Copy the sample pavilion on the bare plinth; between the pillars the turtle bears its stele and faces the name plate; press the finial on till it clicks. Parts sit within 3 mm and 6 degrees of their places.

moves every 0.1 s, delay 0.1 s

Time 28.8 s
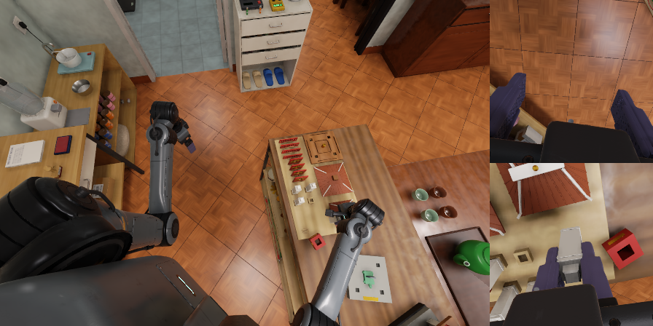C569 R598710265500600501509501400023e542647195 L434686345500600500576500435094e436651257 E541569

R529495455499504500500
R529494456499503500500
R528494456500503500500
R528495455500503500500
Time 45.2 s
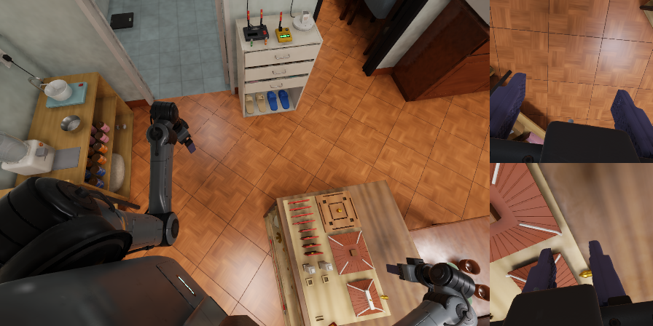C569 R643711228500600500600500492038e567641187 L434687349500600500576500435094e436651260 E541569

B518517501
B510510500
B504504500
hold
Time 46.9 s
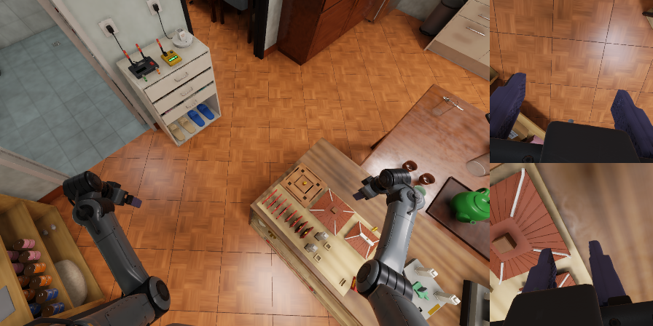C567 R620711304500600500588500548038e578641229 L379687291500600500599500487094e429651218 E497566

E331488
E336489
E346489
E362490
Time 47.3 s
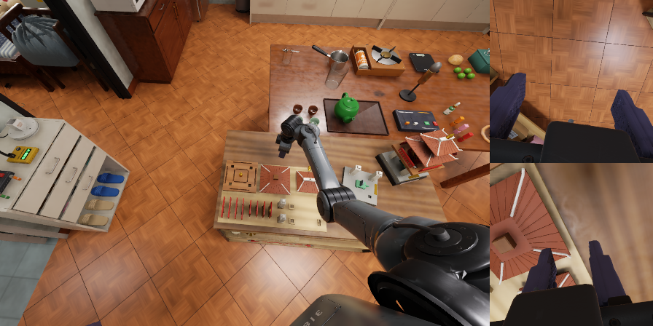C564 R548712367500600500531500595038e569642283 L381688193500600500581500558094e467653174 E454563

E383492
E408494
E435495
hold
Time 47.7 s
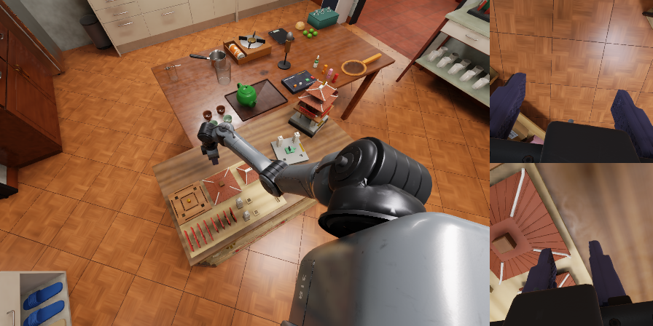C561 R461714372500600500473500596038e525644315 L419690135500600500535500594094e501655167 E424560

hold
hold
hold
hold
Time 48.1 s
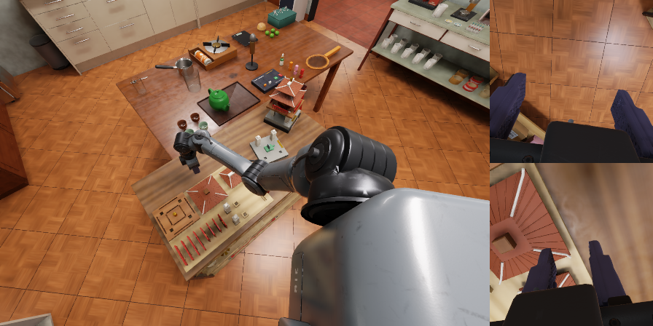C560 R436713359500600500455500590038e510643314 L439689118500600500517500599094e514654165 E420560

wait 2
R503495496500502500500
R506490492500504500500
R511491487500509500500
R515494484500514500500
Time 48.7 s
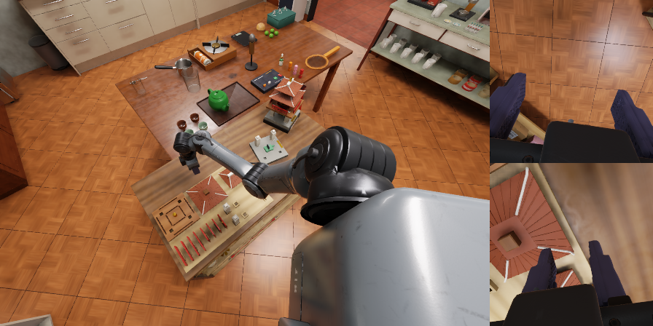C560 R438710356500600500460500591038e512646309 L440689118500600500516500599094e514654165 E420560

R517496481500517500500
R517497480500518500500
R518498480500518499500
R518499479500517499500
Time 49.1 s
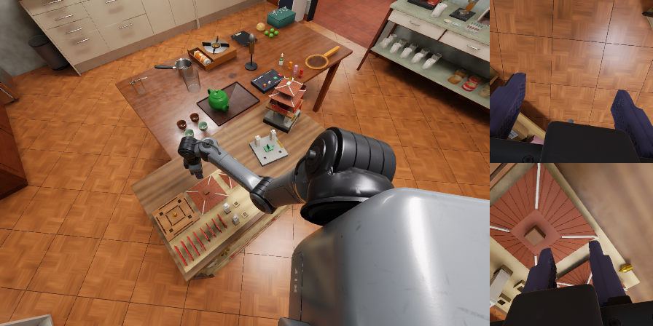C560 R446708347500600500488500599038e519651298 L439689118500600500516500599094e514654165 E420560

R517499479500517500500
R517499480500518500500
R517499480499517500500
R517499480499517500500
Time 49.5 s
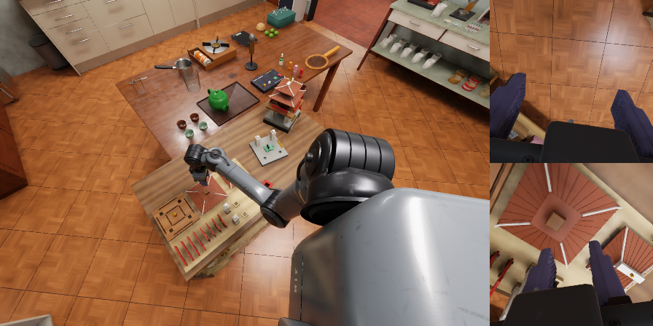C560 R453707339500600500512500599038e528653289 L440689118500600500516500599094e514654165 E420560

R518499479500517500500
R518499479500517500500
R518499480500518500500
R517498480500518499500
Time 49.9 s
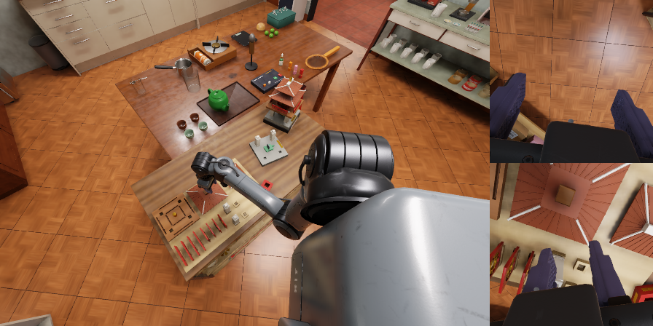C560 R461707330499600500538500592038e538654281 L440689118500600500516500599094e514654165 E420560

R517499480500517499500
R517500480500517500500
R518501480500517500500
R517503480500517500500
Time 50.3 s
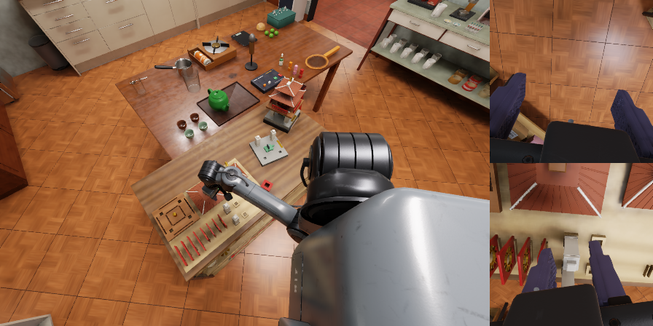C560 R470707320500600500564500577038e549653277 L440689118500600500516500599094e514654165 E420560

R514507484500515500500
R511510488499512500500
R506512494
R501512497500502500500
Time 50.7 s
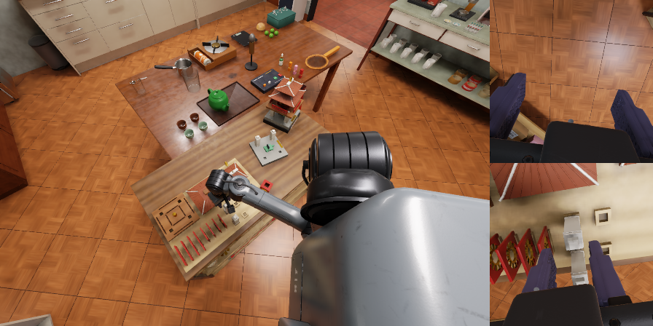C560 R475710315500600500577500564038e556651275 L440689118500600500516500599094e514654165 E420560

R500508499
hold
hold
hold
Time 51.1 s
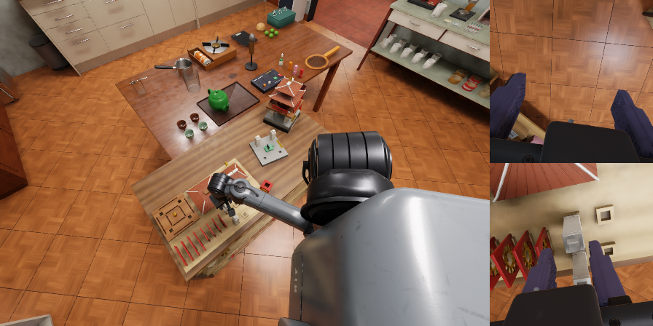C560 R475713314500600500577500564038e557651276 L440689118500600500516500599094e514654165 E420560

R501509501500499500500
R502519501500498500500
R502523500
R500522500
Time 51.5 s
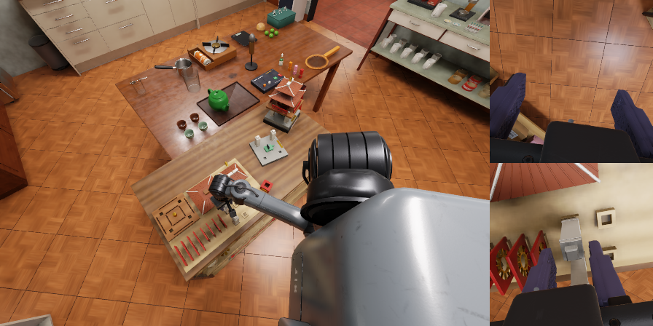C560 R476720314500600500576500565038e557651277 L440689118500600500516500599094e514654165 E420560

R500518500
R500512500
R500506500
hold
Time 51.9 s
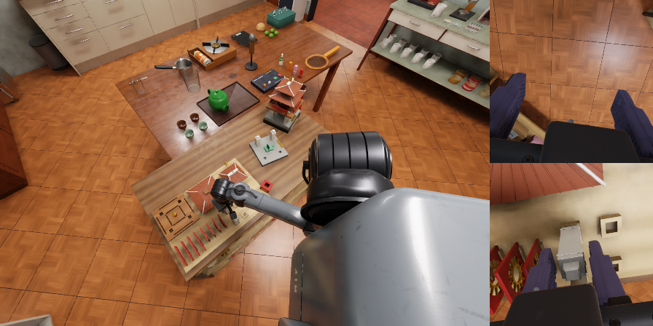C560 R476725315500600500576500565038e557652279 L440689118500600500516500599094e514654165 E420560

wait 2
R501500500500500500462
hold
R500500500
hold
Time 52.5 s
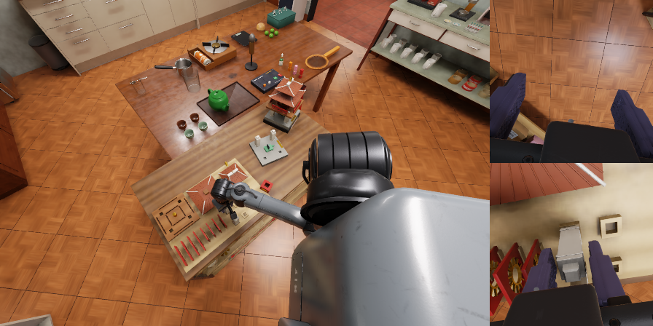C560 R476725315500600500576500565023e557651279 L440689118500600500516500599094e514654165 E420560

hold
hold
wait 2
R500489500
R501479502
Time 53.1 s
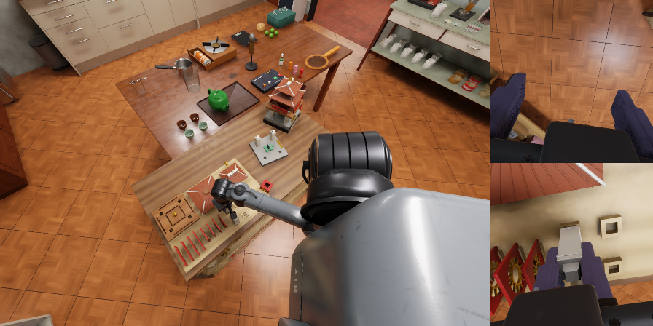C560 R476723315500600500576500565023e557651278 L440689118500600500516500599094e514654165 E420560

R506479513500501500500
R512484527500502500500
R518490539500503500500
R522495547500503500500
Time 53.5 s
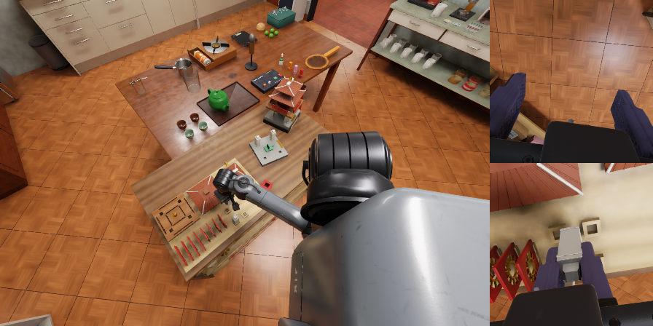C560 R481716325500600500578500563023e554651273 L439689118500600500516500599094e514654165 E420560

R525498549500503500500
R526498549500503499500
R528498548501504499500
R529497548501504500500
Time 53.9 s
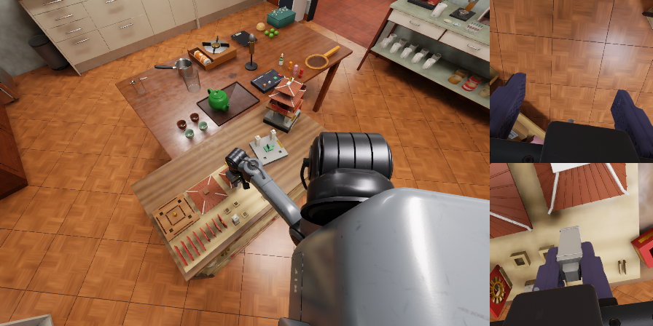C560 R492715347500600499581501559023e545653275 L439689118500600500516500599094e514654165 E420560

R532497546501503500500
R533497545501503499500
R535498543500504499500
R537497542500504500500
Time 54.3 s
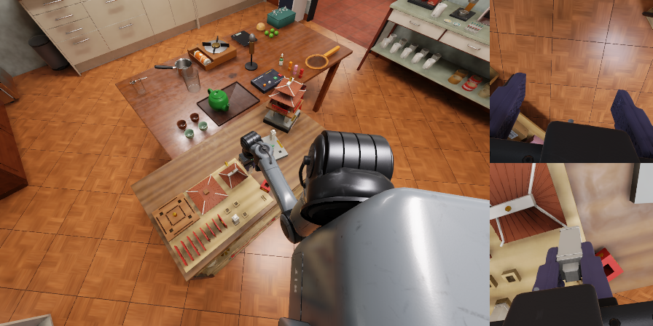C560 R507714367500600499584500554023e538654284 L440689118500600500516500599094e514654165 E420560

R539497540501503500500
R540498538501503499500
R542498536500504499500
R543497534500504500500
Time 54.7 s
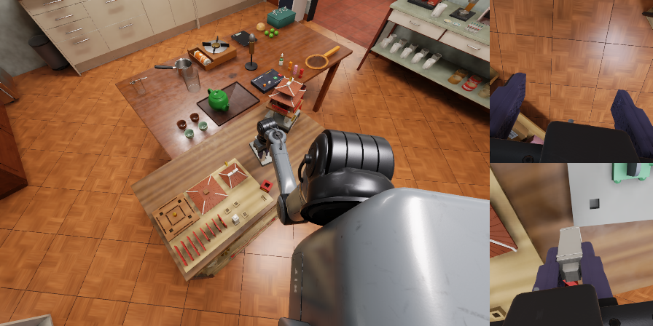C560 R527713387500600499587501549023e537653296 L439689118500600500516500599094e514654165 E420560

R544497533501503500500
R544499531501503499500
R539505527500503499500
R531510521500503500500
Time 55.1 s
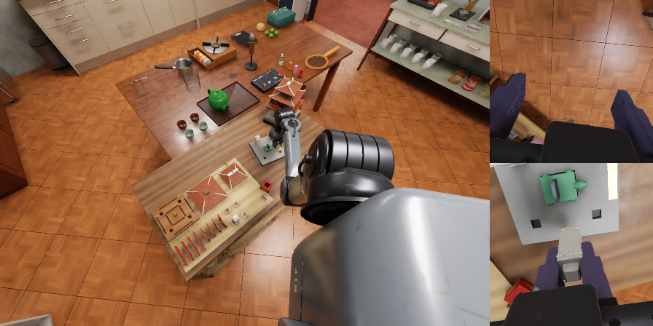C560 R543714399500600500589500545023e541650310 L440689118500600500516500599094e514654165 E420560

R518513512
R506514504
R500509500
R500503500
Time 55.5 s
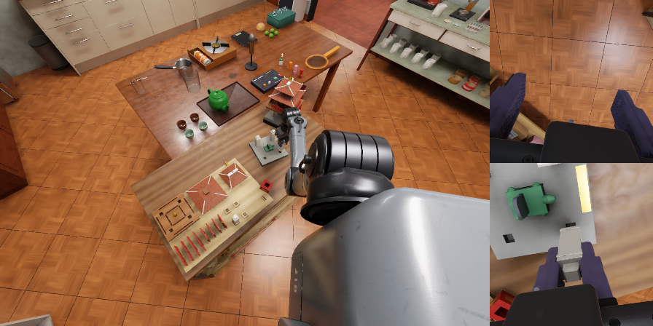C560 R548719402500600500590500544023e544649314 L439689118500600500516500599094e514654165 E420560

R500500500
hold
hold
hold
R500505500
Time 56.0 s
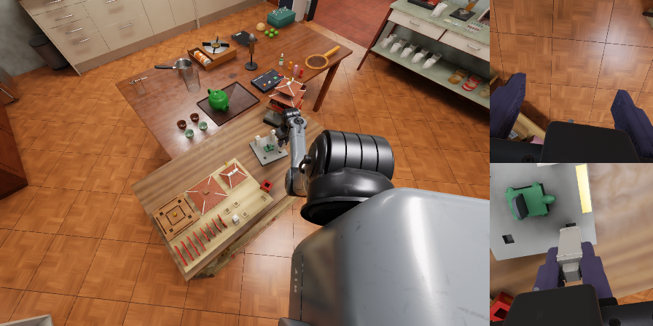C560 R548719402500600500590500544023e544649314 L440689118500600500516500599094e514654165 E420560

R500510499
R500509499
R500506500
R500504501
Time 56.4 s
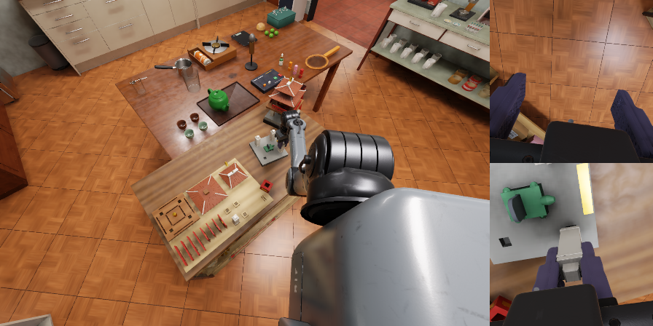C560 R548723402500600500590500544023e545648314 L440689118500600500516500599094e514654165 E420560

R500505500
R500505499
R500504500
R500503500
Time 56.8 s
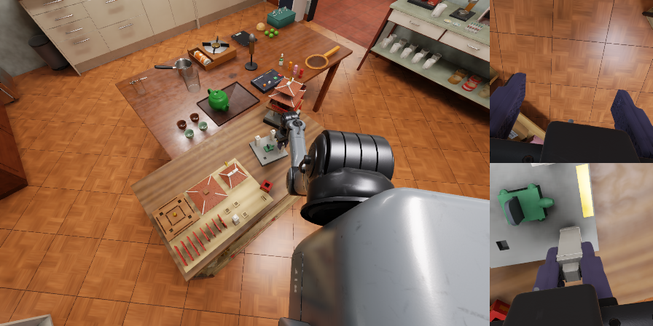C560 R548725402500600500590500544023e545648314 L440689118500600500516500599094e514654165 E420560

hold
hold
R500500500500500500515
hold
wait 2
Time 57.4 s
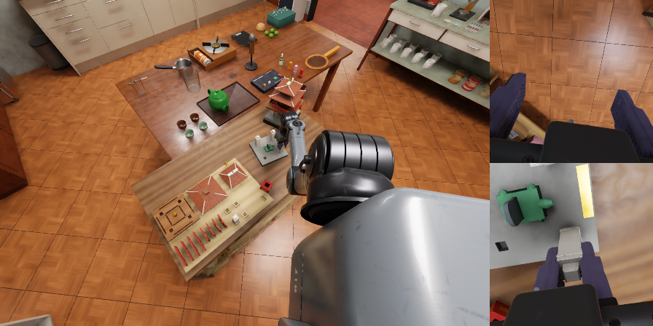C560 R548725402500600500590500544036e545648315 L440689118500600500516500599094e514654165 E420560

hold
hold
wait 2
R500487500
R499474500
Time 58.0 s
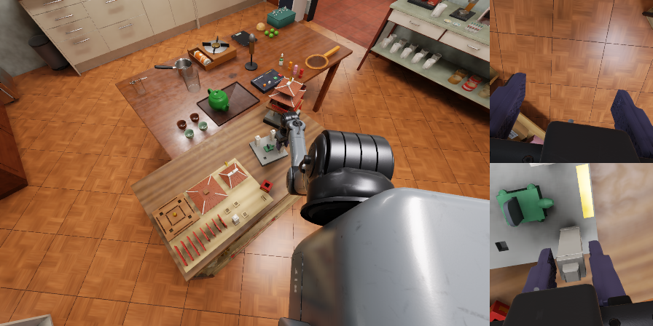C560 R548723402500600500590500544038e545648314 L440689118500600500516500599094e514654165 E420560

R497471499
R494473496
R484480492505499502500
R473488487510498503500
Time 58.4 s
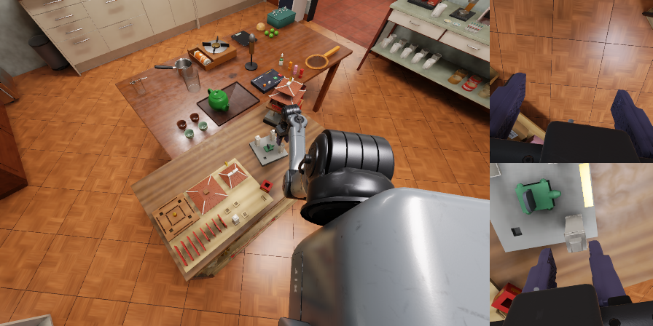C560 R544711400499600504589500545038e540650309 L440689118500600500516500599094e514654165 E420560

R462495479511498503500
R455498476511497503500
R454498474509497503500
R455498471508497502500e510502462
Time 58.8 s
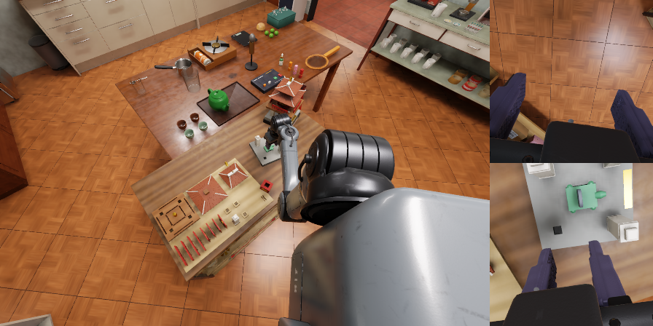C560 R526709390494598519588496548038e537654290 L439689118500600500516500599094e514654165 E420560

R457498469506497501500
R460499466504497501500
R461499464503497501500
R464499461501497500500
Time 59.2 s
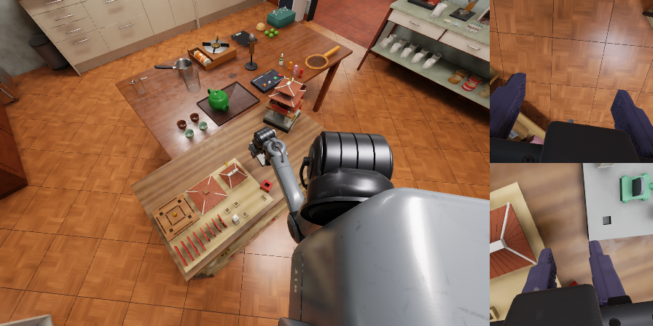C560 R508708374492596526586493551038e548653277 L439689118500600500516500599094e514654165 E420560

R468498457499497499500
R471498455498496499500
R476499452497496499500
R480499450496497498500
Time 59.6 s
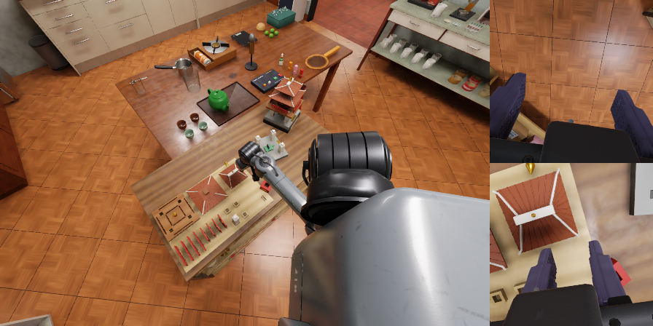C560 R494707351493597523582493556038e562650275 L439689118500600500516500599094e514654165 E420560

R483499448495497498500
R487499447493497498500
R490499446492497497500
R491498446493497497500
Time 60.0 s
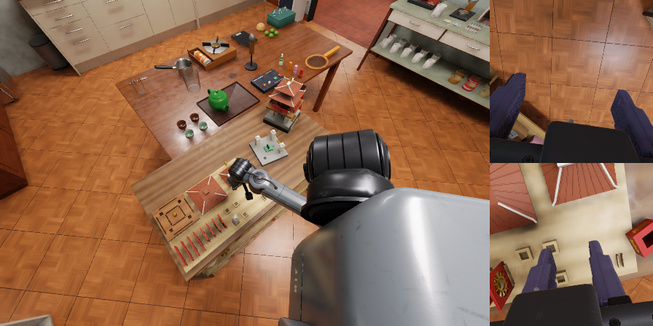C560 R489706330495599514580495560038e570647277 L439689118500600500516500599094e514654165 E420560

R494499446492497498500
R496501447491497498500
R496506453492497498500
R498511464494497498500
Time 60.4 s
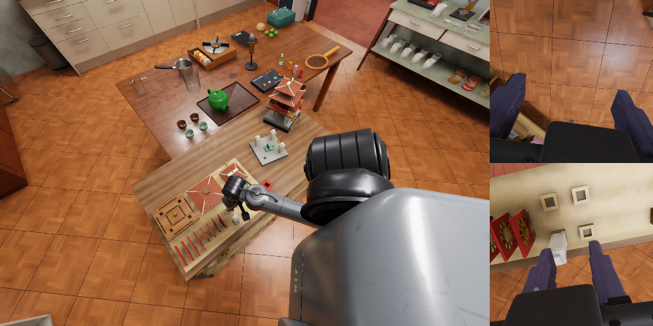C560 R487707307498600503577499564038e574645276 L439689118500600500516500599094e514654165 E420560

R500514480
R499514492
R499509499
hold
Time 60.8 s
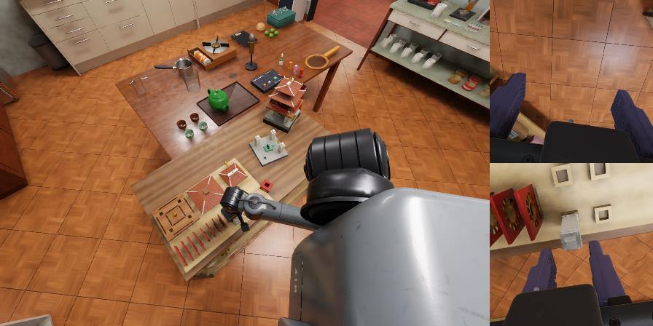C560 R487712301500600500576500565038e574646275 L440689118500600500516500599094e514654165 E420560

hold
hold
hold
R500510501
R500519501499500499500
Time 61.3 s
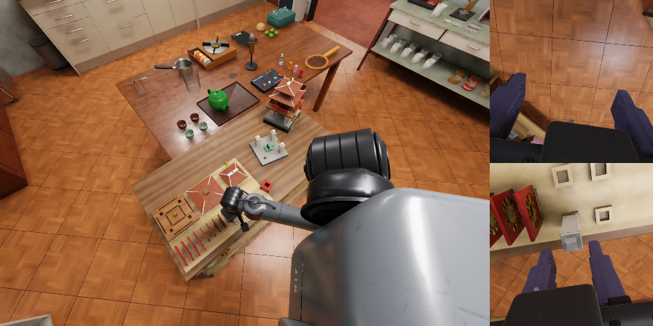C560 R487713301499600500576500565038e573646275 L440689118500600500516500599094e514654165 E420560

R500523500
R499522500
R500518500
R500512500
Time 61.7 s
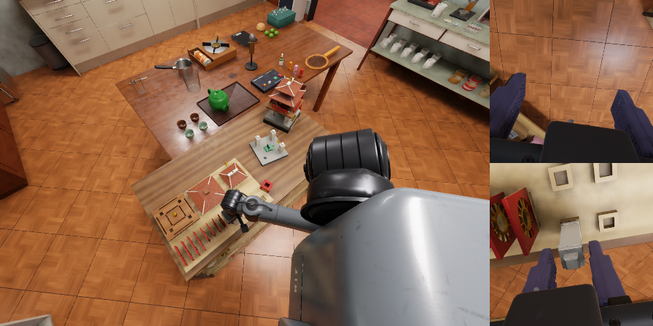C560 R487723301500600499576500565038e570647274 L440689118500600500516500599094e514654165 E420560

R500506500
hold
hold
R500500500500500500462
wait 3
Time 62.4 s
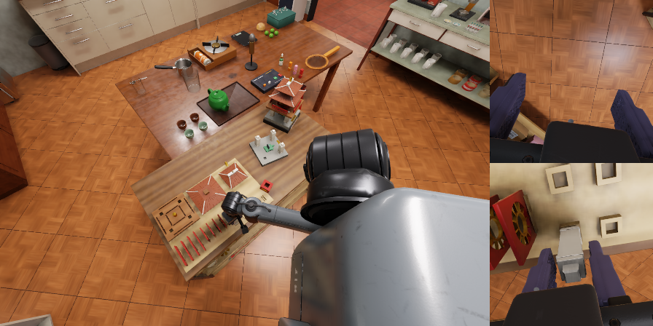C560 R487725301500600499576500565038e570647274 L440689118500600500516500599094e514654165 E420560

hold
hold
hold
hold
